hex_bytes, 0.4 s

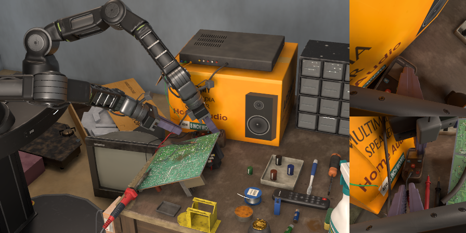R -53 1011 1597, 80 59 10, 14 -3 -99, 9. L 87 1009 1561, 47 88 3, 16 -5 -99, 0. Camera 1785, -3 51 86, 100 6 0

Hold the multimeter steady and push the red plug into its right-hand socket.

873843828A8F8615BBFF8800805803800800800FFC
